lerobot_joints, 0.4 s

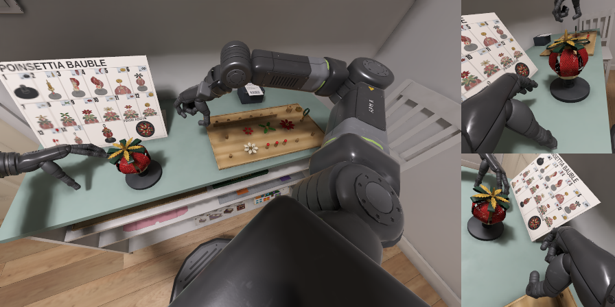R joints 109 74 -95 126 81 -57 35, 441 -234 970, 1 13 -99, 92 38 6, 27, tips 16 18 107, 16 77 108, 6 43 74, -10 40 66, -22 39 60. L joints 67 21 -43 50 106 -86 -49, 562 84 861, -37 -39 -85, -31 91 -29, 96, tips 15 12 123, 21 -106 124, 4 -106 125, -13 -107 122, -28 -104 102. Torso joints 231. Base. Head -43 49. Camera 98 -54 1310, 41 -44 -80, -67 -74 7
{"right_j1.pos": 109.2, "right_j2.pos": 74.4, "right_j3.pos": -95.0, "right_j4.pos": 125.6, "right_j5.pos": 81.3, "right_j6.pos": -56.7, "right_j7.pos": 35.3, "right_grip.pos": 28, "right_thumb_x.pos": 16.3, "right_thumb_y.pos": 18.1, "right_thumb_z.pos": 106.7, "right_index_x.pos": 16.0, "right_index_y.pos": 76.8, "right_index_z.pos": 107.7, "right_middle_x.pos": 6.0, "right_middle_y.pos": 43.5, "right_middle_z.pos": 74.1, "right_ring_x.pos": -10.2, "right_ring_y.pos": 40.2, "right_ring_z.pos": 66.3, "right_little_x.pos": -21.8, "right_little_y.pos": 38.6, "right_little_z.pos": 60.1, "left_j1.pos": 66.8, "left_j2.pos": 20.6, "left_j3.pos": -43.3, "left_j4.pos": 50.2, "left_j5.pos": 105.9, "left_j6.pos": -85.9, "left_j7.pos": -48.9, "left_grip.pos": 100, "left_thumb_x.pos": 15.1, "left_thumb_y.pos": 12.0, "left_thumb_z.pos": 123.1, "left_index_x.pos": 21.1, "left_index_y.pos": -105.7, "left_index_z.pos": 124.2, "left_middle_x.pos": 4.0, "left_middle_y.pos": -106.2, "left_middle_z.pos": 125.3, "left_ring_x.pos": -12.5, "left_ring_y.pos": -106.9, "left_ring_z.pos": 121.5, "left_little_x.pos": -28.1, "left_little_y.pos": -104.4, "left_little_z.pos": 102.2, "t1.pos": 231.4, "forward.pos": 0.0, "left.pos": 0.0, "turn_left.pos": 0.0, "pan.pos": -42.5, "tilt.pos": 49.0}

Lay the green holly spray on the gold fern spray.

{"right_j1.pos": 104.8, "right_j2.pos": 89.5, "right_j3.pos": -94.8, "right_j4.pos": 122.3, "right_j5.pos": 89.2, "right_j6.pos": -54.1, "right_j7.pos": 11.9, "right_grip.pos": 25, "right_thumb_x.pos": 16.2, "right_thumb_y.pos": 19.9, "right_thumb_z.pos": 105.8, "right_index_x.pos": 16.0, "right_index_y.pos": 74.6, "right_index_z.pos": 107.4, "right_middle_x.pos": 6.5, "right_middle_y.pos": 43.5, "right_middle_z.pos": 74.4, "right_ring_x.pos": -10.2, "right_ring_y.pos": 40.2, "right_ring_z.pos": 65.2, "right_little_x.pos": -20.6, "right_little_y.pos": 38.6, "right_little_z.pos": 60.0, "left_j1.pos": 66.9, "left_j2.pos": 20.6, "left_j3.pos": -43.3, "left_j4.pos": 50.1, "left_j5.pos": 105.9, "left_j6.pos": -85.9, "left_j7.pos": -48.9, "left_grip.pos": 100, "left_thumb_x.pos": 15.1, "left_thumb_y.pos": 12.0, "left_thumb_z.pos": 123.1, "left_index_x.pos": 21.1, "left_index_y.pos": -105.7, "left_index_z.pos": 124.2, "left_middle_x.pos": 4.0, "left_middle_y.pos": -106.2, "left_middle_z.pos": 125.3, "left_ring_x.pos": -12.5, "left_ring_y.pos": -106.9, "left_ring_z.pos": 121.5, "left_little_x.pos": -28.1, "left_little_y.pos": -104.4, "left_little_z.pos": 102.2, "t1.pos": 231.4, "forward.pos": 0.0, "left.pos": 0.1, "turn_left.pos": 0.0, "pan.pos": -42.5, "tilt.pos": 49.0}
